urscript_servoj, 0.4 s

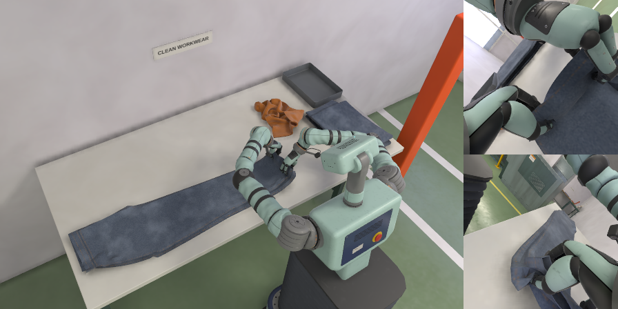R joints 66 51 -51 107 114 -74 -9, 464 -56 63, 0 6 -100, 0 100 6, 4, tips 12 32 104, 17 48 105, 4 49 104. L joints 94 26 -75 61 129 -69 -25, 575 -56 62, 0 5 -100, 0 100 5, 4, tips 14 -31 103, 18 -48 105, 3 -49 104. Torso joints 192. Base. Camera -416 841 1554, 55 -37 -75, -52 -85 3
servoj([1.1573, 0.8866, -0.8926, 1.8613, 1.9841, -1.2860, -0.1583]) # right
rq_move(243) # right
set_thumb([0.012, 0.032, 0.104]) # right
set_index([0.017, 0.048, 0.105]) # right
set_middle([0.004, 0.049, 0.104]) # right
servoj([1.6341, 0.4519, -1.3043, 1.0571, 2.2467, -1.2068, -0.4333]) # left
rq_move(242) # left
set_thumb([0.014, -0.031, 0.103]) # left
set_index([0.018, -0.048, 0.105]) # left
set_middle([0.003, -0.049, 0.104]) # left
set_torso([0.192])
set_base([0.000, 0.000, 0.0000])

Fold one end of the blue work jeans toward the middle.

servoj([1.2652, 0.8599, -0.9244, 1.8571, 2.0066, -1.3359, -0.0505]) # right
rq_move(255) # right
set_thumb([0.015, 0.048, 0.097]) # right
set_index([0.017, 0.037, 0.101]) # right
set_middle([0.004, 0.045, 0.102]) # right
servoj([1.6318, 0.5355, -1.2622, 1.1375, 2.2792, -1.2251, -0.4249]) # left
rq_move(255) # left
set_thumb([0.015, -0.047, 0.097]) # left
set_index([0.017, -0.038, 0.101]) # left
set_middle([0.003, -0.045, 0.102]) # left
set_base([0.000, 0.000, -0.0001])
